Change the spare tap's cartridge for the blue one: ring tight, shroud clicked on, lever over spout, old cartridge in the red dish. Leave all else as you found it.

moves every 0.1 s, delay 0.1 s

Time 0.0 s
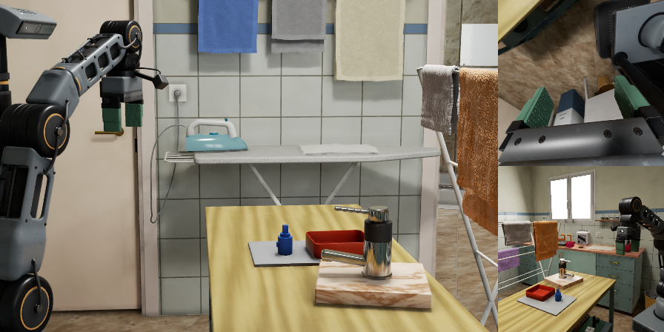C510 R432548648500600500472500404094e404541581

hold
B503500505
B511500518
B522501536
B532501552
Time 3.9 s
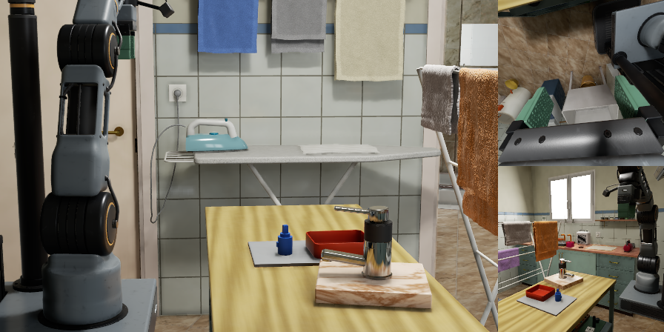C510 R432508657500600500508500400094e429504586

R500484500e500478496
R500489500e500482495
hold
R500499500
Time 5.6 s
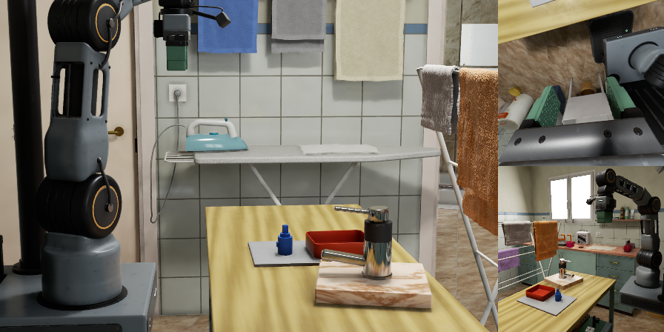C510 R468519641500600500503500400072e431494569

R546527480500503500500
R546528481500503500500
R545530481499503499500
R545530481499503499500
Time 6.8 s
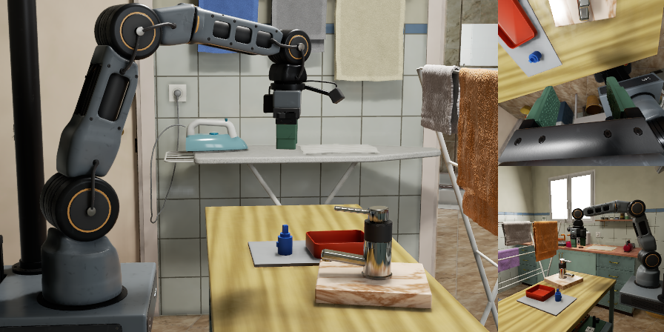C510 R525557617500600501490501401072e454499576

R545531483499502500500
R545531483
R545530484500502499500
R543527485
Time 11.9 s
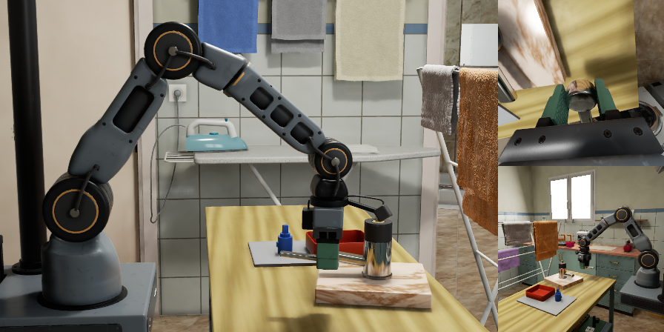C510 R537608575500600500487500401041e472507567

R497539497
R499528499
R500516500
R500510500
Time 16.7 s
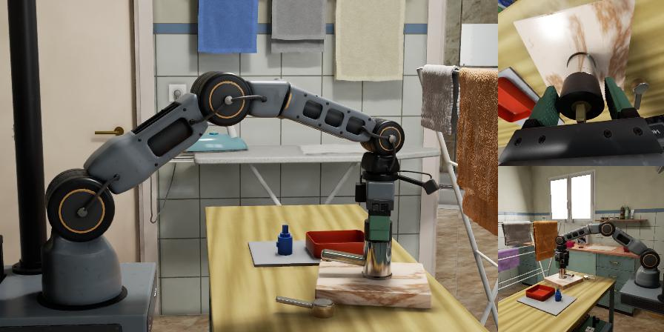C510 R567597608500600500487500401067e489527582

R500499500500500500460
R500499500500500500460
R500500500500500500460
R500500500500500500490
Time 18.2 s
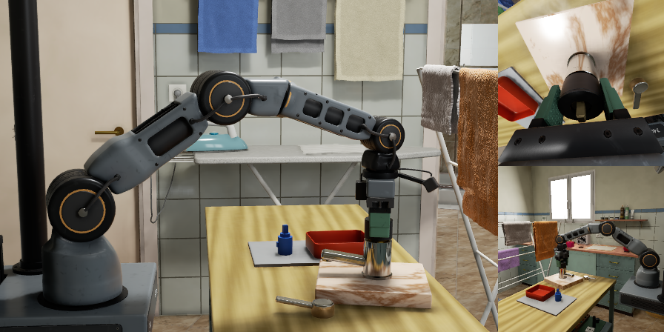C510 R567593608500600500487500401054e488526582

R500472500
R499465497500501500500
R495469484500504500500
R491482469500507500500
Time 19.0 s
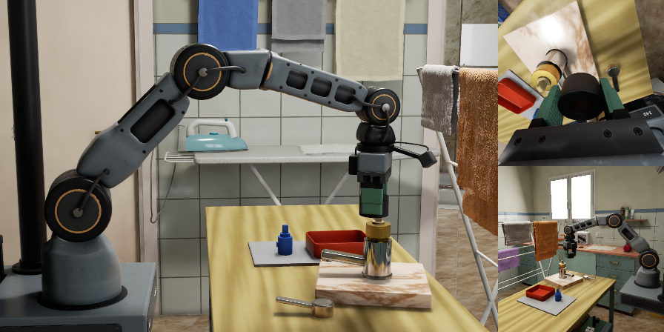C510 R560583585500600501465501406054e479513571

R488540463500519501500
R490546470499519501500
R493551477499517500500
R495553484500515500500
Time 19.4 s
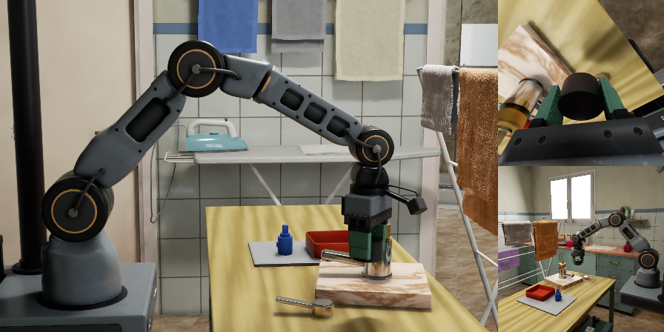C510 R555603572500600500441500419054e481514566

R496550491500513500500
R498543495500510500500
R499529498
R500517500
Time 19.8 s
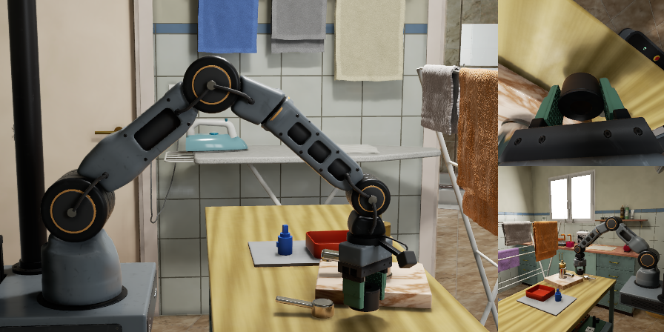C510 R554621569499600500430500429054e487521565

R500510501
R500507500
R500504500
hold
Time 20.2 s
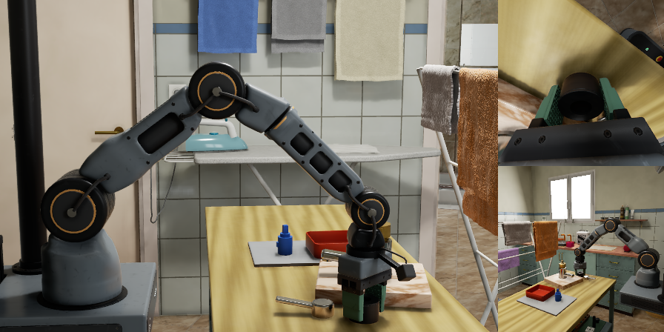C510 R554624569500600500430500429054e488522565

hold
R500501500500500500511
hold
hold
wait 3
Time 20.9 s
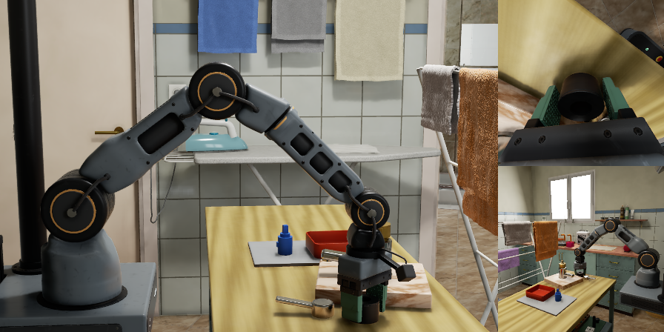C510 R554625569500600500430500429065e488522565

R500497500
R500492500
R500485500
R500476500
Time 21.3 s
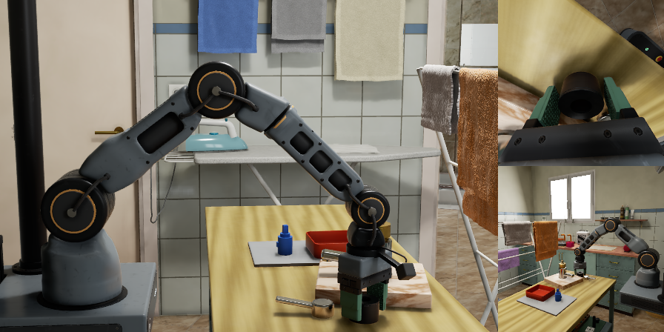C510 R554622569500600500430500429065e487521565

R501465501500502500500
R501454504500506500500
R503448509500510500500
R505449516500513500500
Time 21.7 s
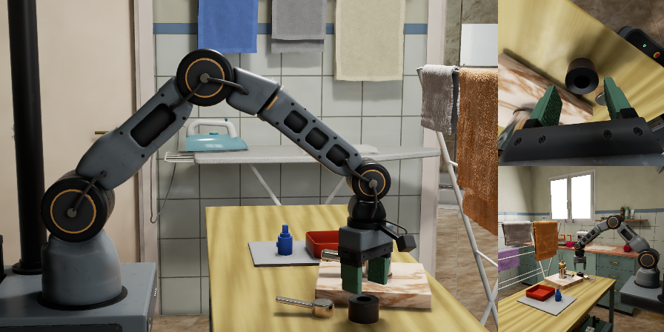C510 R555606570500600500426500433065e480514566

R508453524500515500500
R511459532500517500500
R513466539500519500500
R514475545500519501500
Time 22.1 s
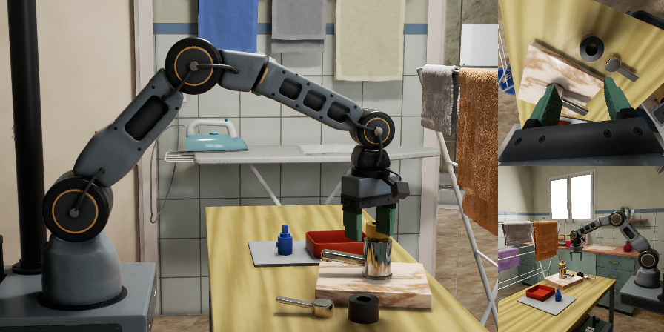C510 R558586582501600500412500453065e478513571

R515484548500518501500
R516493549500517500500
R513501541501514500500
R509508528501511500500
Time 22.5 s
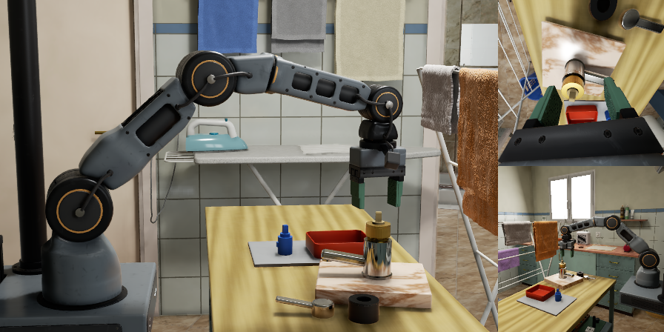C510 R565580602500600500403500477065e485521579

R505509514500507500500
R502505505500503499500
hold
hold
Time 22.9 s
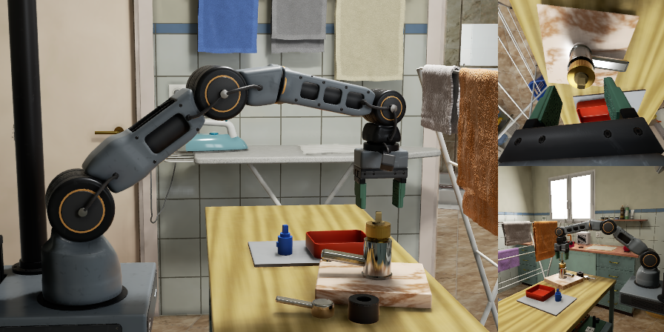C510 R567583608500600500401500486065e487524581

hold
R500515500500500500495
R500528500
R500530500
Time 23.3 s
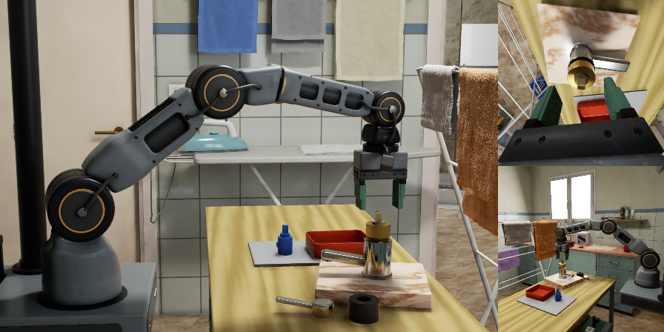C510 R566587608500600500401500486065e487525582

R500523500
R500516499
R500511499
hold
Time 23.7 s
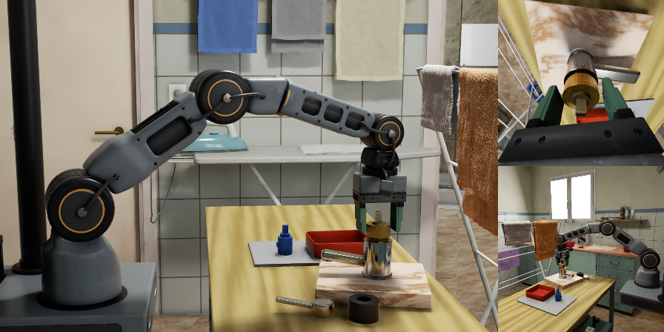C510 R567596608500600500401500486060e488526582

R500501500
R500499500500500500460
R500500500500500500460
R500500500500500500460
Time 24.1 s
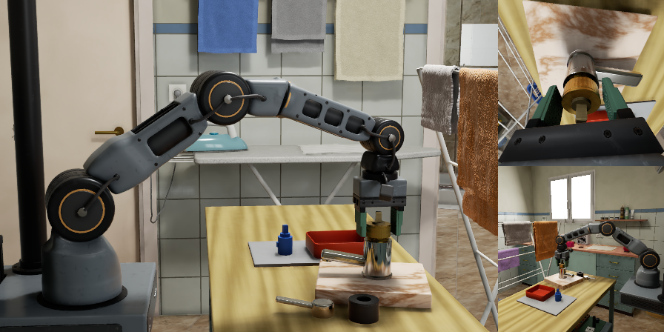C510 R567597608500600500401500486060e488526582

hold
R500500500500500500460
R500500500500500500490
R500500500500498500490
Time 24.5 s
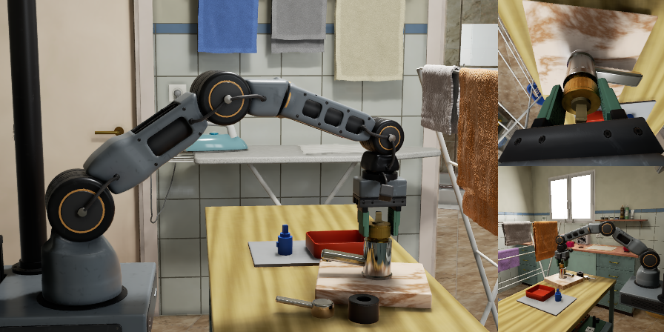C510 R567597608500600500401500486049e489526582

R500500500500488500490
R500499500500475500500
R500499500500462500500
R500499500500453500500
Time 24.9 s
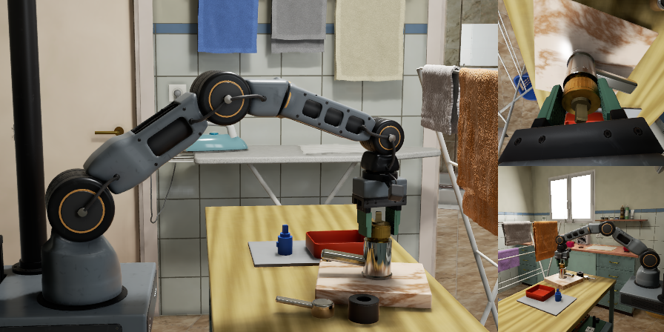C510 R567597608500600500412500453049e489526582

R500499500500449500500
R500499500500447500500
R500499500500447500500
R500499500500447500500
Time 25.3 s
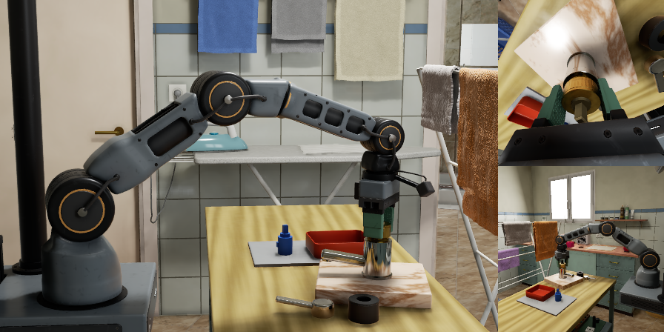C510 R567597608500600500470500405049e489527582

R500499500500447500500
R500499500500448500500
R500499500500448500500
R500499500500448500500
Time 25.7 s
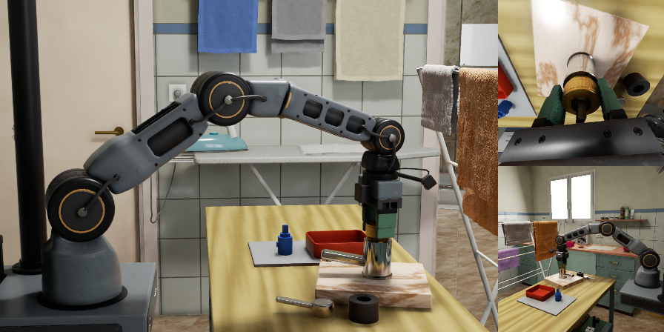C510 R567597608500600500546500411049e489527582

R500499500500447500500
R500499500501447500500
R500499499501447500500
R500499499501447500500
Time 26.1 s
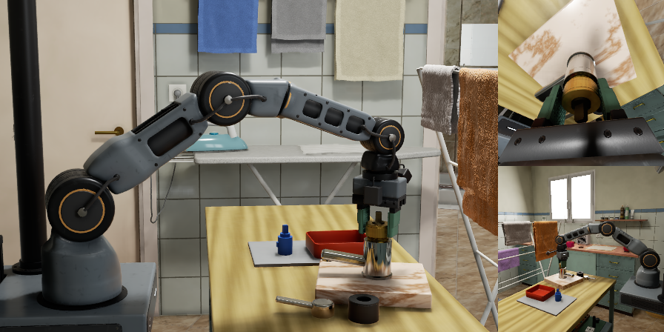C510 R567597608500600500595500470049e489527582

R500499499501448500500
R500499499501448500500
R500499500500447500500
R500499500500447500500
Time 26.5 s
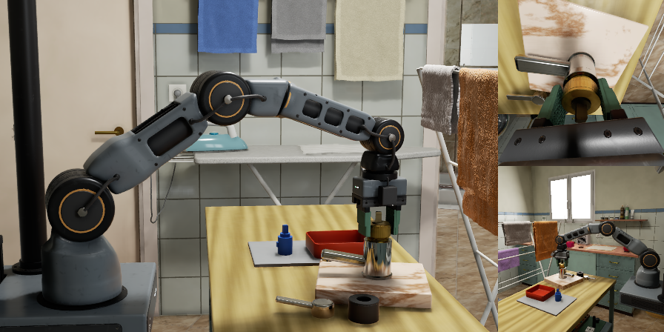C510 R566597608500600500589500546049e489527582

R500499500500447500500
R501499499500449500500
R501499499500457500500
R501499500500468500500
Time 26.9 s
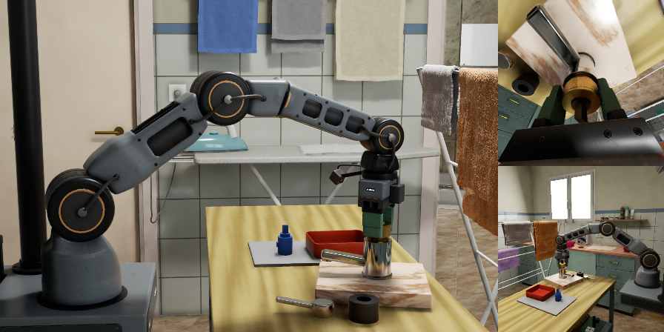C510 R566596608500600500536500593049e489527582

R501499500501482500500
hold
hold
hold
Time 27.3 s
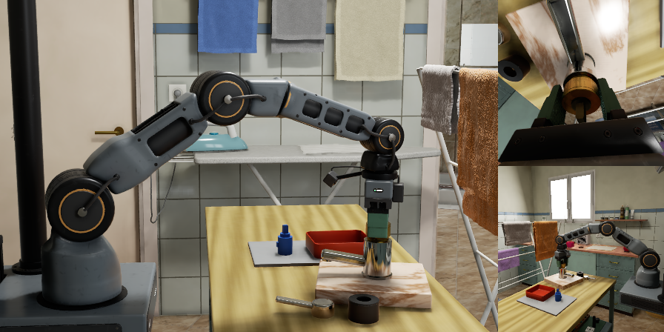C510 R566596608500600500520500598049e489527582

R501500500500502500510
R501500500500503500508
R501500500500505500500
R500500500500509500500
R499500500500521500500
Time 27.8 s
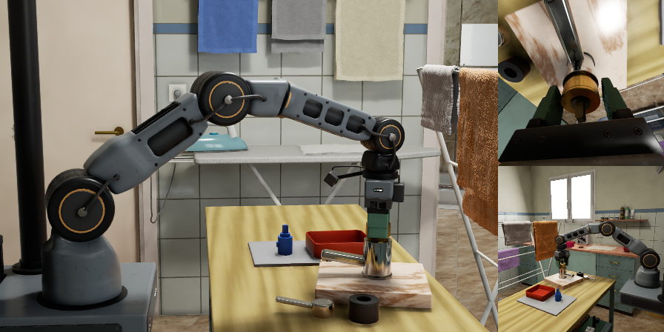C510 R567596608500600500526500597058e489527582

R500500500500534500500
R500500500500545500500
R500500499500552500500
R500500499500555500500
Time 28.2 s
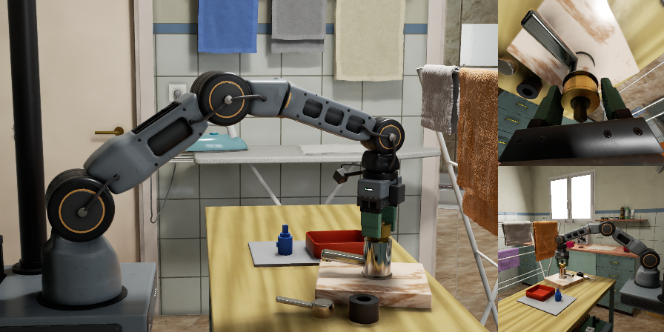C510 R567596608500600500572500569057e489527582

R500500500500555500500
R500500500500555500500
R500500500500555500500
R500500500500555500500
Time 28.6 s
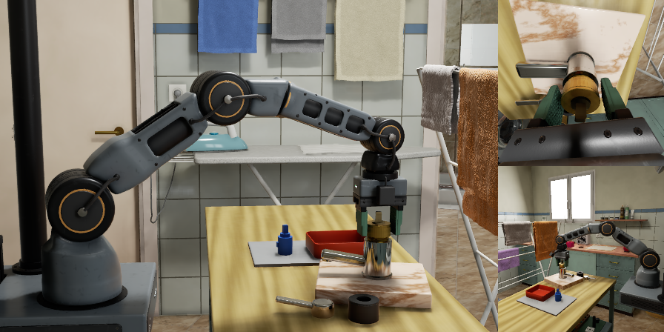C510 R567596608500600500600500494057e489526582

R500500500500556500500
R500500500500556500500
R500500500501555500500
R500500500501555501500
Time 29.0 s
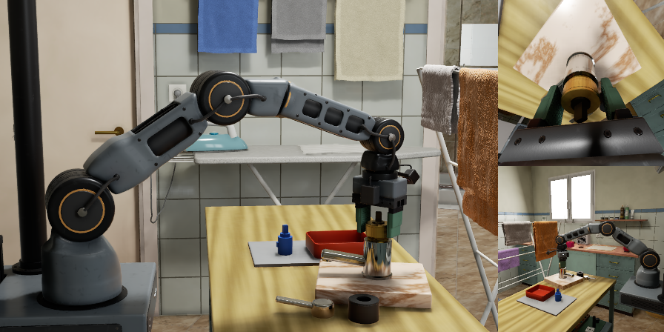C510 R567596608500600500563500422057e488526582

R500499500500556501500
R500500500500556500500
R500500500500555500500
R499500500500555500500
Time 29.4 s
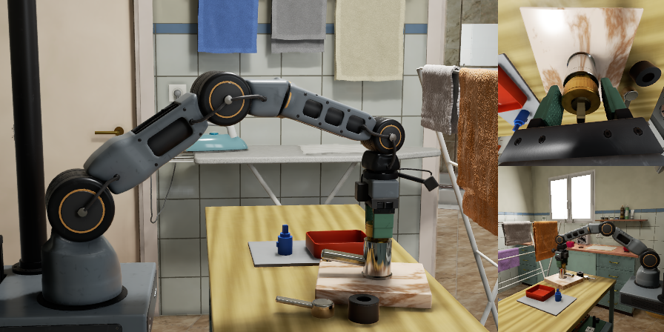C510 R567596608500600500485500401057e489527582

R500500500500555500500
R500500500500555500500
R500500500500555501500
R500500500500555501500
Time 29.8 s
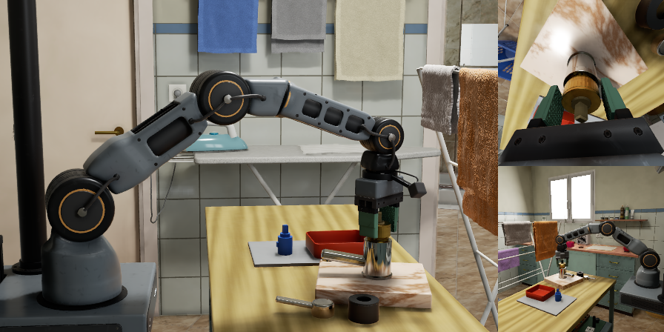C510 R567596608500600500418500443057e489527582

R500500500500556500500
R500500500500556500500
R500499500500554500500
R500500500500549500500
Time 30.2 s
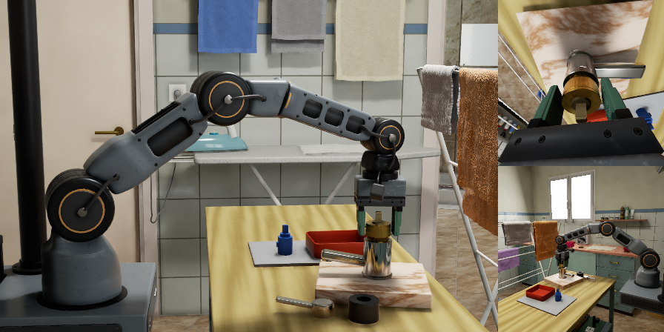C510 R567596608500600500403500522057e489527582

R500500500500541500460
R500500500500525500460
R500500499500510500460
R500500499500500500500
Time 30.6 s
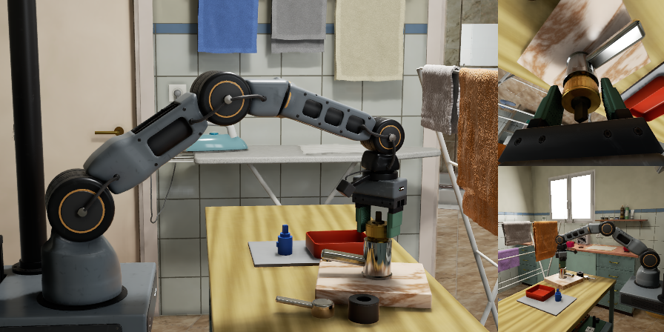C510 R567596608500600500425500566057e489527582

R500499500500493500500
R500499500500479500460
R500499500500464500490
R500499500500453500490
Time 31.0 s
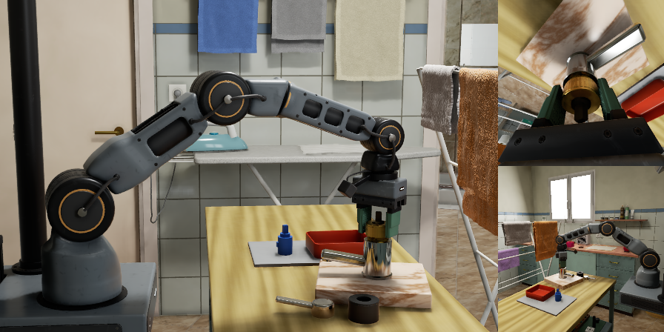C510 R566596608500600500413500549049e489526582

R500499500500447499490
R500499500500445499500
R500499500500445499500
R500499500500445499500
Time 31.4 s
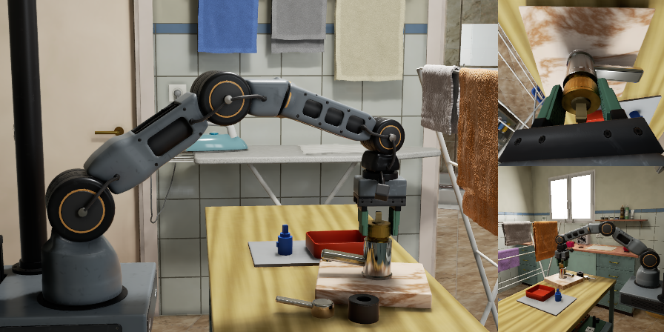C510 R567596608499600500404499473049e489527582

R500499500500444499500
R500499500501444499500
R500499500501445499500
R500499500501444499500
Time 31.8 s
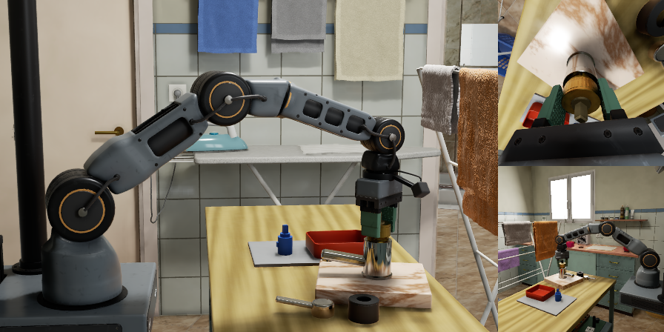C510 R567596608499600500454499411049e489527582

R500499500501444499500
R500499500501444500500
R500499500501445500500
R500499500501444500500
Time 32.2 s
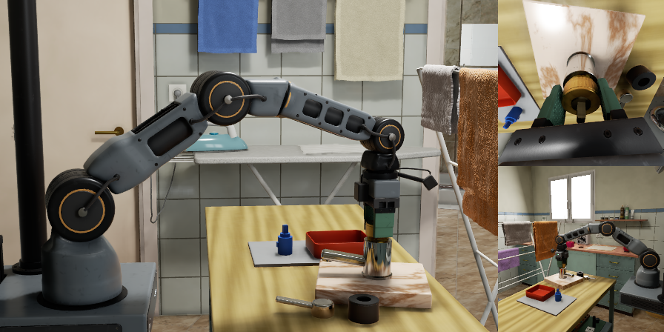C510 R567596608500600499535499406049e489527582

R500499500501444500500
R500499500501445500500
R500499500501445500500
R500499500501444500500
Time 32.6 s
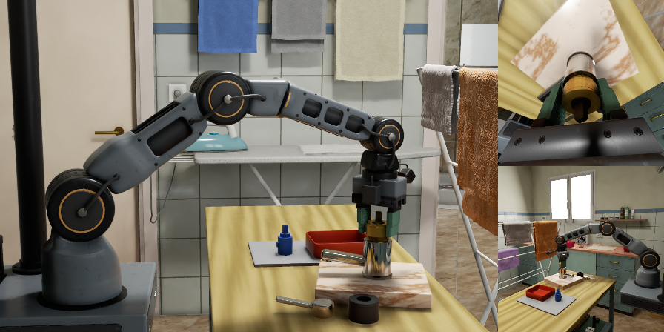C510 R567596608500600499593499462049e488526582

R500499500501444500500
R500499500500444500500
R500499500500445500500
R500499500500445500500
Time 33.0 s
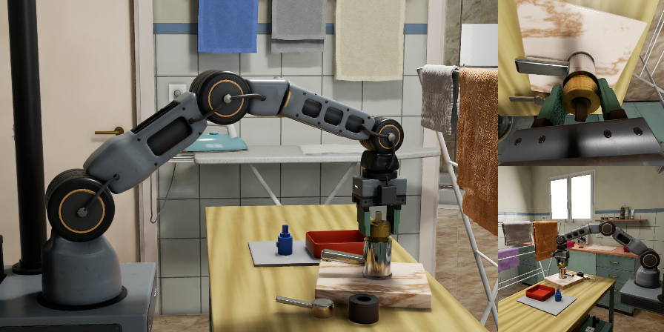C510 R567596608500600500590500543049e488526582

R500499500500445500500
R500499500500450500500
R500499500500458500500
R500499500500474500500
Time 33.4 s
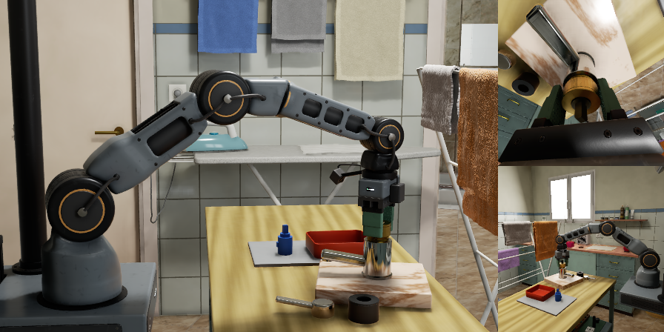C510 R566596608500600500535500594049e488526582

hold
hold
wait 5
R501499500500501500510
R501499500500503500508
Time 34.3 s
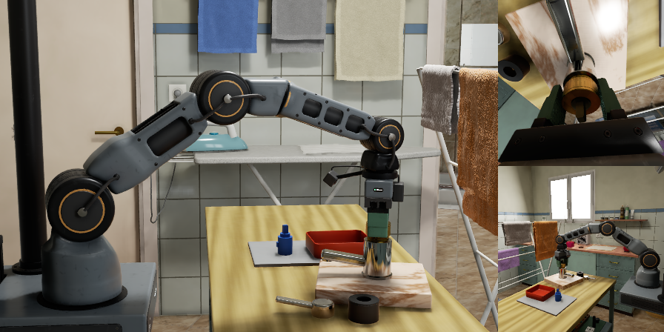C510 R566596608500600500521500598049e488526582

R501499500500505500500
R500499500500508500500
R500499500500520500500
R500500500500534501500
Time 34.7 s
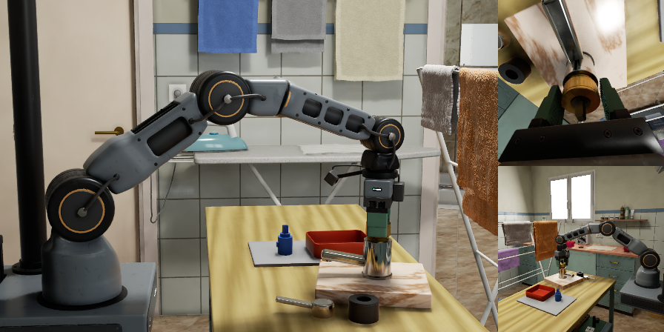C510 R567596608500600500531500595057e488526582

R500500500500545501500
R500500499500552500500
R500500499500555500500
R500500500500555500500
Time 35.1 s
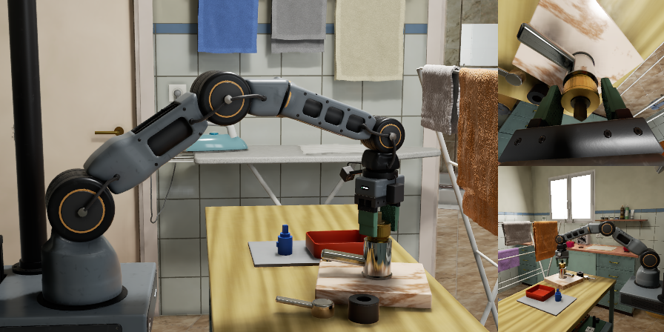C510 R567596608500600500585500553057e488526582

R500501500500555501500
R499500500500556501500
R500500500500556500500
R500500500500556500500
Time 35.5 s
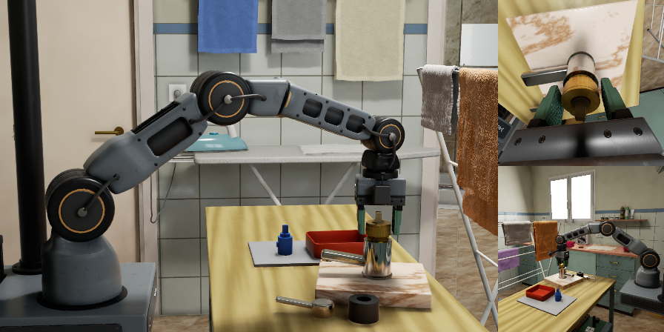C510 R567596608500600500596500473057e488526582

R500500500500555500500
R500499500500555501500
R500499500500555501500
R500500500500555500500
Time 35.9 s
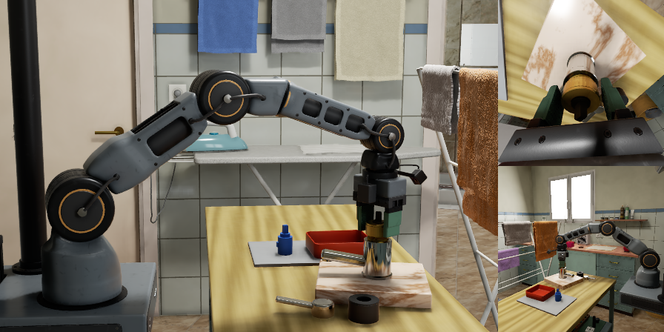C510 R567596608500600500546500411057e489526582

R500500500500555500500
R500500500500555500500
R500500500500556500500
R500500500500555501500
